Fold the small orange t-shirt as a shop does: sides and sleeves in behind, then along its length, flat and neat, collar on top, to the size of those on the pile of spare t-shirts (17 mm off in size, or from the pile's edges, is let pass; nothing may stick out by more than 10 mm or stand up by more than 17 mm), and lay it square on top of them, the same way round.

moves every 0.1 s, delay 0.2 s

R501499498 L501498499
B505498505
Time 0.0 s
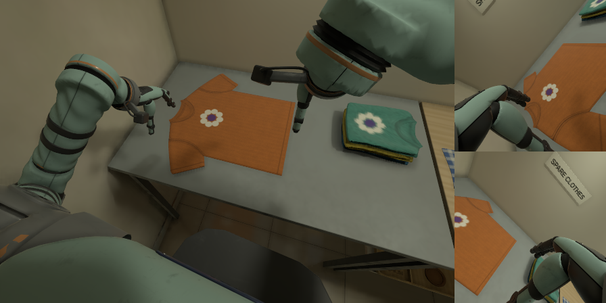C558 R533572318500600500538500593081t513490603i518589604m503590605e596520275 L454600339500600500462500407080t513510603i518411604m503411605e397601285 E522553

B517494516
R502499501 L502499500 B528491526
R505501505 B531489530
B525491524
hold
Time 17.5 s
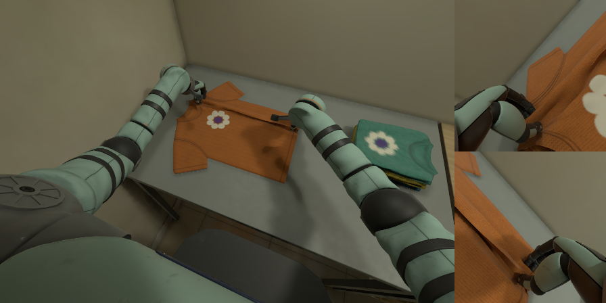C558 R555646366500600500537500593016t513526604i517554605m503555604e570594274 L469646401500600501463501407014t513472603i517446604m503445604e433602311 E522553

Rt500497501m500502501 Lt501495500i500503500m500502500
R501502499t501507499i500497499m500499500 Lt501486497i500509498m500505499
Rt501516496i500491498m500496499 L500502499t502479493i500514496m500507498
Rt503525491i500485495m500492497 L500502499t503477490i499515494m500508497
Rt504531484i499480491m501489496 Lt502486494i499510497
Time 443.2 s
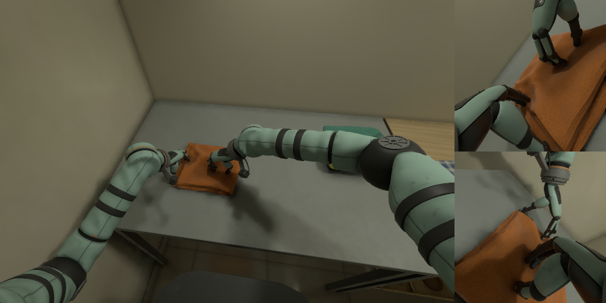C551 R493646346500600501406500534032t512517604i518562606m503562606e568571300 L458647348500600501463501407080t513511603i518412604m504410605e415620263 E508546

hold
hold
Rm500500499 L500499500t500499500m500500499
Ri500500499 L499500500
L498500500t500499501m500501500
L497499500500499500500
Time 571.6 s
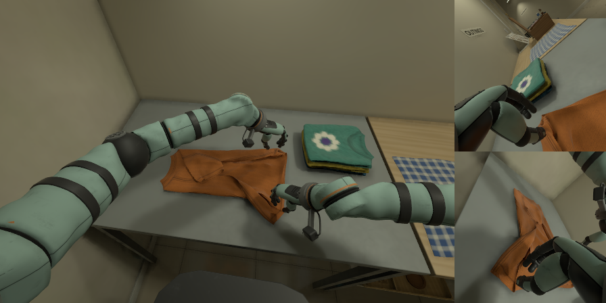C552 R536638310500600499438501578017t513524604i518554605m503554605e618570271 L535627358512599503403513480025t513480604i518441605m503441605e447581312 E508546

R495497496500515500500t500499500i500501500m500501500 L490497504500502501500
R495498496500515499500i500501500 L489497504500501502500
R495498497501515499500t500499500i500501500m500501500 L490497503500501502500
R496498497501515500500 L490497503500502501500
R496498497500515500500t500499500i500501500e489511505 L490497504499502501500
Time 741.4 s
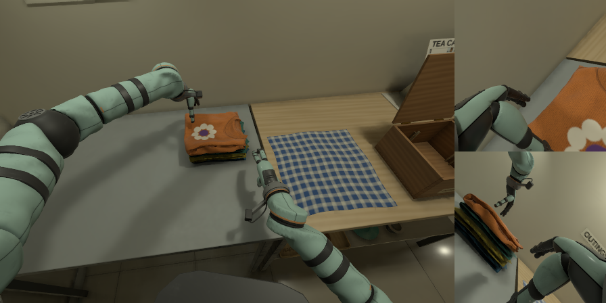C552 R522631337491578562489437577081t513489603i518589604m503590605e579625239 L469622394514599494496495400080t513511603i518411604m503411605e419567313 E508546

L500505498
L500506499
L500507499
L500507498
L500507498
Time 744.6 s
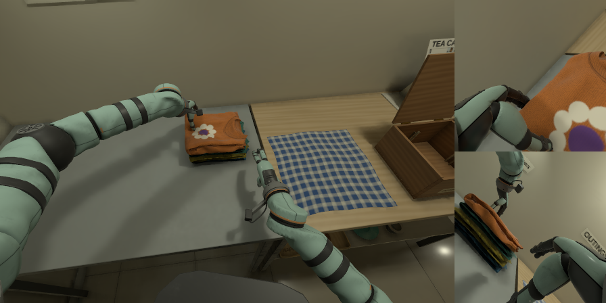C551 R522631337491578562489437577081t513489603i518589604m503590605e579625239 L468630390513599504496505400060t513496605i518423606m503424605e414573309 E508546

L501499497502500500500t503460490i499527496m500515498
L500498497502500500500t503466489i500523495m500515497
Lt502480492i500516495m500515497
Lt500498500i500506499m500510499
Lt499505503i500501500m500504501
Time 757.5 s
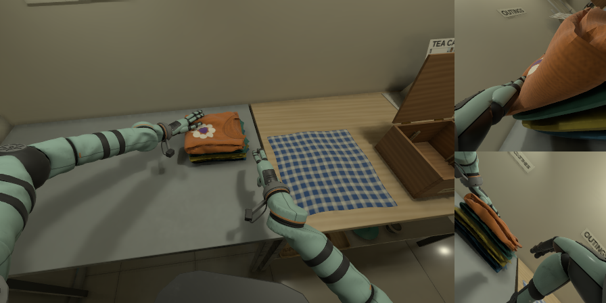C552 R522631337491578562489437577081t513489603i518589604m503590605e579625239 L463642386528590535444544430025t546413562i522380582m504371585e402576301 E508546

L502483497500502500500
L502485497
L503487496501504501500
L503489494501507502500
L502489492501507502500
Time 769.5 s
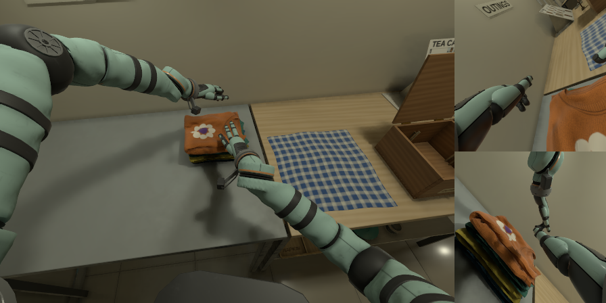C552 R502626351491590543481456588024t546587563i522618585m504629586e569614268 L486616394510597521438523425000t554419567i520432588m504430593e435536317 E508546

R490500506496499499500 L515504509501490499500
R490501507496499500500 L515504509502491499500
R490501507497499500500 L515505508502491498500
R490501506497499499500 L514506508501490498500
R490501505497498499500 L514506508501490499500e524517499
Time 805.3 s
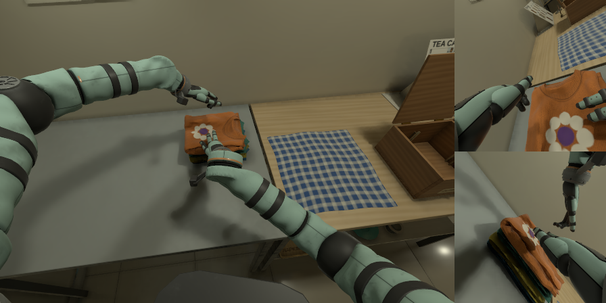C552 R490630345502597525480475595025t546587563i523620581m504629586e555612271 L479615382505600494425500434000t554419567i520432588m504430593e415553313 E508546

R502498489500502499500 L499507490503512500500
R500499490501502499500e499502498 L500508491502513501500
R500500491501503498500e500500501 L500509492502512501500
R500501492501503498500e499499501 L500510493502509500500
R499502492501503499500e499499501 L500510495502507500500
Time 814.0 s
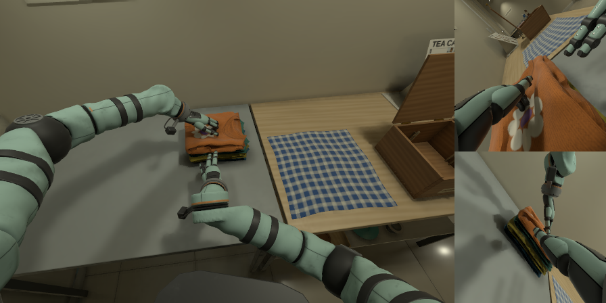C552 R491636329511595528491473596025t546587563i523621581m504629586e556616266 L477634375504600501406504466000t554419567i520432588m504429593e415569311 E508546

hold
R503498500
R507498501
R511499502
R514499502
R516499503
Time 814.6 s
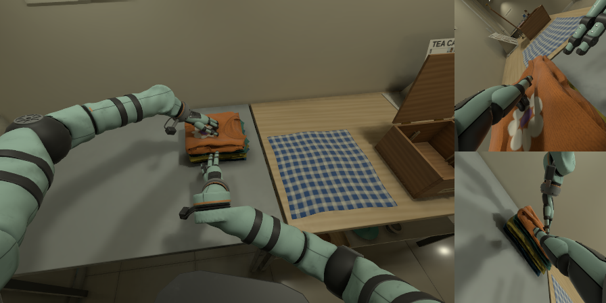C552 R492636329511595528490473596025t546587563i523621581m504629586e559616266 L477634375504600501406504466000t554419567i520432588m504429593e415569311 E508546

R517499504
R517499505
R515499505e514497504
R514500505e513496504
R513500505e511497503 Lm501499501
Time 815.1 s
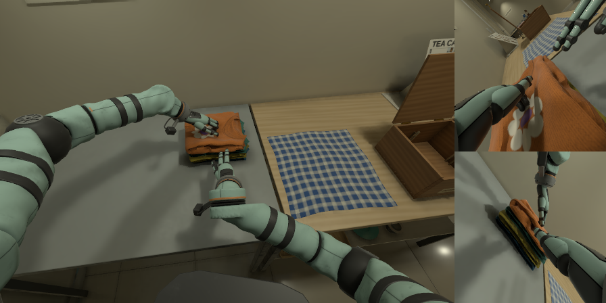C552 R501636331511595528490473596025t546587563i523621581m504629586e566616266 L477634375504600501406504466000t554419567i520432588m504429593e415569311 E508546

R512501506e510497503
R511503507e509496503
R510504507e508496503 Lm500499501
R509504506e507497503
R505504504e504498503
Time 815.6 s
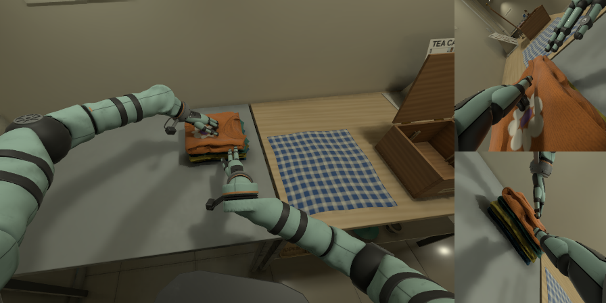C552 R507638335511595528491473596025t546587563i523621581m504629586e571614268 L477634375504600501406504466000t554419567i520432588m505429593e415569311 E508546

R503504503
R501505502
R501504501
R501503501
R500502501
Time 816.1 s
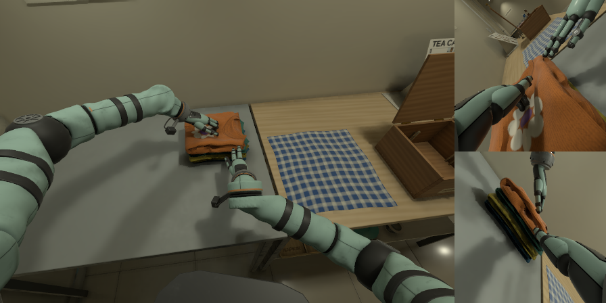C552 R509641337511595528490473596025t546587563i523621581m504629586e573613268 L477634375504600501406504466000t554419567i520432588m504429593e415569311 E508546

R500501501
R500500502
R500500503
R500499503
R500499503
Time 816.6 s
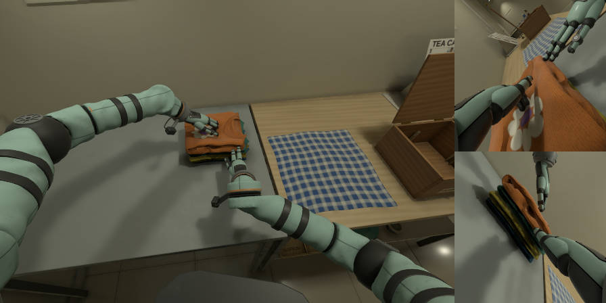C552 R509642339511595528491473596025t546587563i523621581m504629586e572613269 L477634375504600501406504466000t554419567i520432588m504429593e415569311 E508546

R500499503
R501499503
R501499503
R500498503
R500498503 Lm499498502
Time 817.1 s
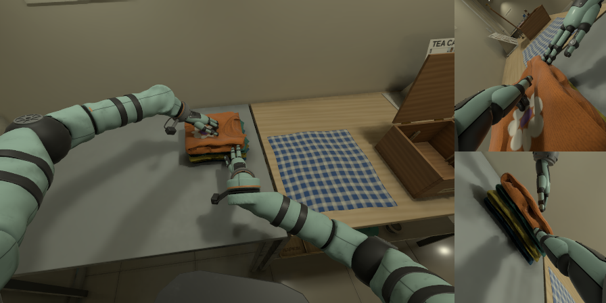C552 R508643341511595528491473596025t546587563i523621581m504629586e572612270 L477634375504600501406504466000t554419567i520432588m504429593e415569311 E508546

R500499502
R500499501
R500498501
L500500499m500499501
hold
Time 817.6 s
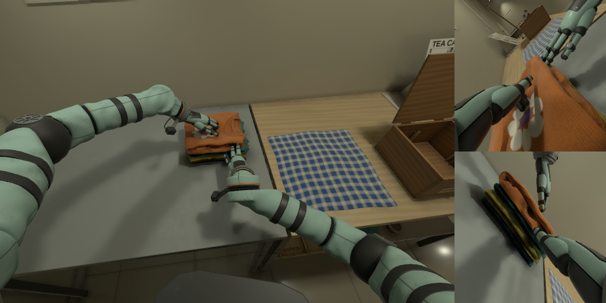C552 R508643342511595528491473596025t546587563i523621581m504629586e571612271 L477634375504600501406504466000t554419567i520432588m503429594e415569311 E508546

Lm501499501
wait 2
R501498499
R501496499
R501494499501500500500
R500493499
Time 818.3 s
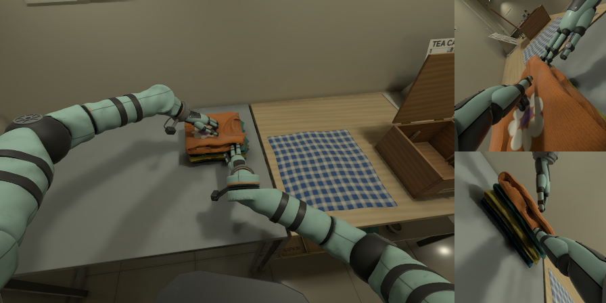C552 R508642343511595528491473596025t546587563i523621581m504629586e571612271 L477634375504600501406504466000t554419567i520432588m504429594e415569311 E508546

R501493497
R501494494
R502496492e503500499
R502497490
R502497489
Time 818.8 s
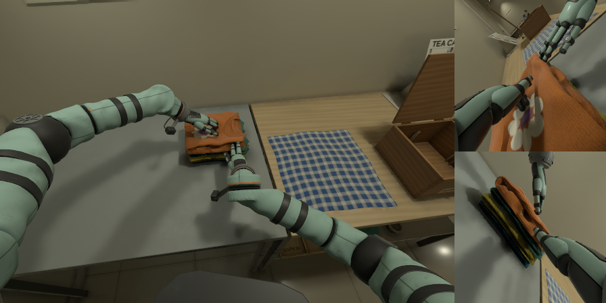C552 R508639341511595529491472596025t546587563i523621581m504629586e572612270 L477634375504600501406504466000t554419567i520432588m504429594e415569311 E508546

R502497490
R502496491
R502496491 Lm500499500
R503497491
R503496491
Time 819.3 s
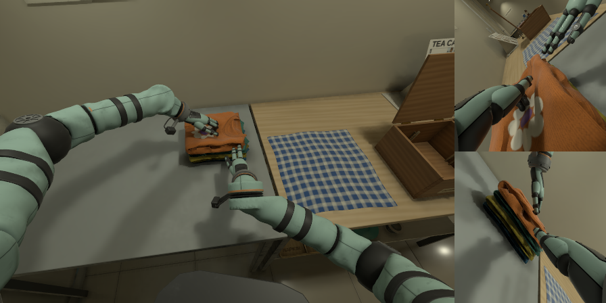C552 R509638336511595529490472596025t546587563i523621581m504629586e573614267 L477634375504600501406504466000t554419567i520432588m504429593e415569311 E508546

R503496492
R502496492
R502497493
R502497494
R502498496 Lm499499501
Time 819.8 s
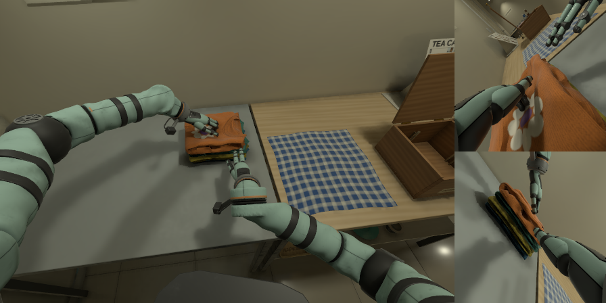C552 R510637332511595529490472596025t546587563i523621581m504629586e574616264 L477634375504600501406504466000t554419567i520432588m504429593e415569311 E508546

R501498497
hold
Lm500499502
R501499499 L501501499
hold
L500500499
R502498500501500500500 L500498499
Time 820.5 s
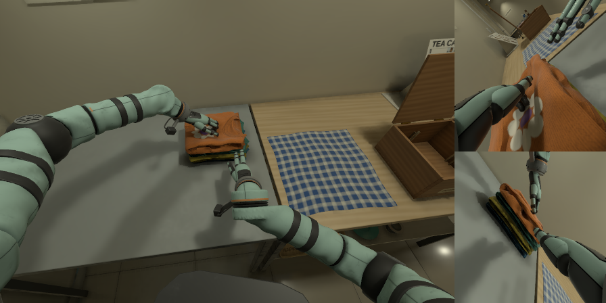C551 R511636331511595529490472596025t546587563i523621581m504629586e574616264 L477634375504600501406504466000t554419567i520432588m504430593e415569311 E508546

R504497500502500501500 L501497499m501499501
R506496500503499502500e510496502 L501495498
R508496500503499502500e513495502 L501492498
R509495500504499502500 L501489498
R510494500506499503500 L501487498
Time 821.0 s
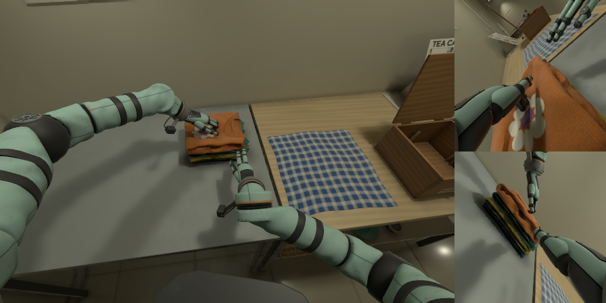C552 R513635331509594533490468594025t546587563i523621581m504629586e578615263 L477632374503600501406504466000t554419567i520432588m504429594e414568311 E508546

R510495501506499503500 L501486498m500500499
R510495501505498503500 L500487498
R510496500505498503500 L499487499501501500500
R509496500506499503500 L499487499
R508496501506499502500 L498487498500501499500
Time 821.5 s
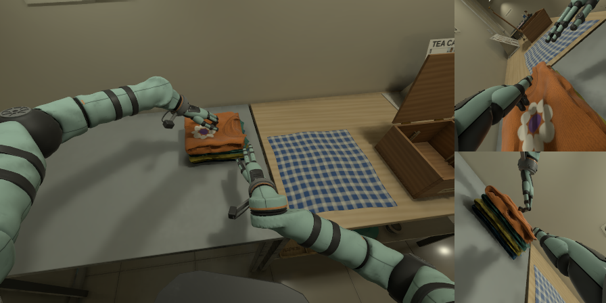C552 R518633332503591542490458590025t546587563i523621581m504629586e587613262 L477626374503600501406504467000t554419567i520432588m505429593e412564311 E508546

R508496500506499502500 L496486497
R508497500506499502500 L494487497500501499500
R507497500506498502500 L494487497
R507497500506498502500 L493487497
R507497500506499502500 L492487497500501499500
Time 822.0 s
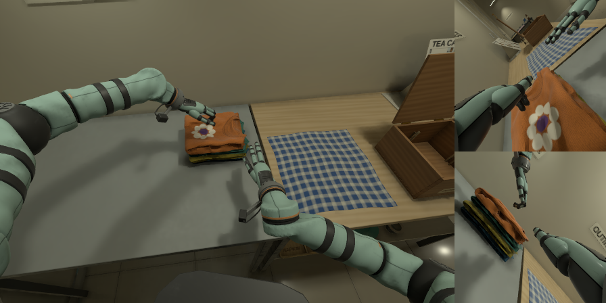C552 R522632333498585552489448585025t546587563i523621581m504629586e593611259 L475620374505600502405505468000t554419567i520432588m505429593e409561310 E508546

R506498500506499503500e510495499 L491487497
R506498500505499502500e509495499 L490488497
R505498500504499501500 L492489497500501500500
R504499499504499501500 L494491497501501499500
R502499499503499501500 L496494497
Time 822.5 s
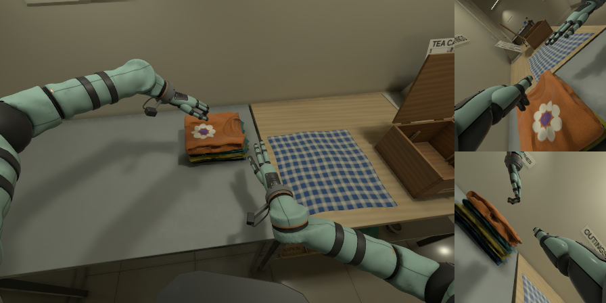C552 R525631334494580560490440579025t546587563i523621581m504629586e598610257 L470614373506600502405506470000t554419567i520432588m505429593e404558308 E508546

L497495498
R501498500
L500498499
hold
hold
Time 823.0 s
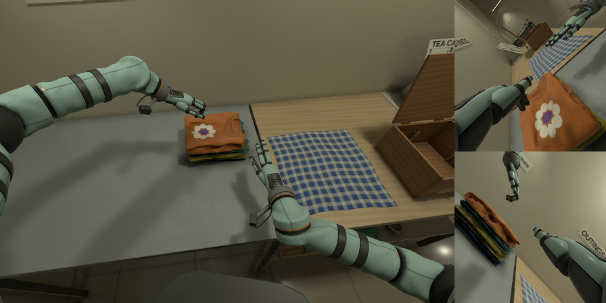C552 R525631334492578562490437577025t546587563i523621581m504629586e599609257 L468612372507600502405507470000t554419567i520432588m505429593e403558307 E508546

hold
hold
L500499499
L500499500
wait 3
Li500498502
Lt499498499i500486506m499492504
Lt496496498i501469506m499473508
Lt494495497i502458497m499456502
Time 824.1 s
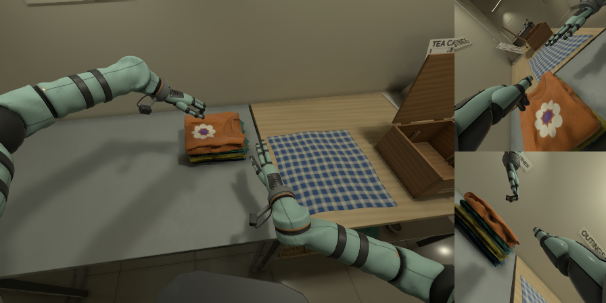C552 R525631334492578562490437577025t546587563i523621581m504629586e599609257 L468612373507600502405507470000t554419566i520429591m504428594e403558307 E508546

Lt493495497i502466491m500456491
Li502479489m500471487
Li501491493
Lt499499499m500494495
Li500496497
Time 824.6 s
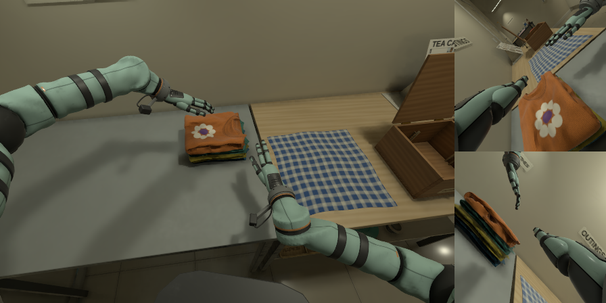C552 R525631334492578562490437577025t546587563i523621581m504629586e599609257 L468612373507600502405507470021t547413563i522383585m504376590e403558307 E508546

L501499498m500497497
L502500496500500499500i500498498m500498498
L503502494501501497500m500498498
L504504492502502495500i500499498
L505506491502502494500i500499499
L506507489503502494500i500498498
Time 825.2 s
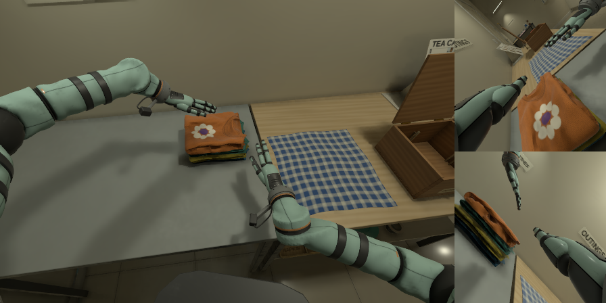C552 R525631334492578562490437577025t546587563i523621581m504629586e599609257 L469613371510599503405510471024t547413562i522381583m504371586e401560306 E508546

L506508489503502493500i500498497e494511494
L505509489503503492500
L505510490503503493500
L505510491503502493500i500499499
L505510491503502492500i501498498
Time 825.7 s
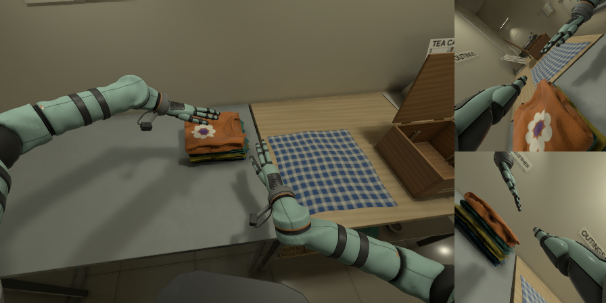C552 R525631334492578562490437577025t546587563i523621581m504629586e599609257 L473618366523597508406524476024t547413562i522380583m504371585e398566302 E508546

L505511492503503492500
L504511493502503493500i500498498
L503511494502502493500i500499498
L504511495503502493500
L503511497504502493500
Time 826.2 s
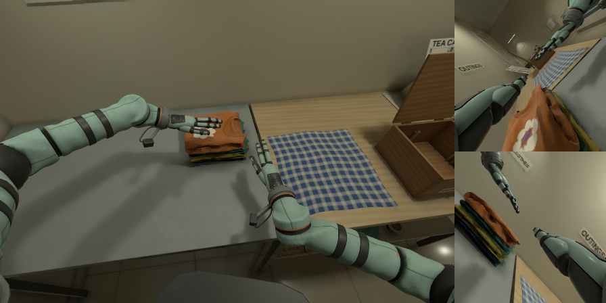C552 R525631334492578562490437577025t546587563i523621581m504629586e599609257 L475625363536593511409538482025t547413562i523379581m504371585e398578297 E508546

L502512498503502494500i500499499
L502512498501501496500e510520494
L502512498500501497500
L502512499501500498500i500499498
L502513499501500498500
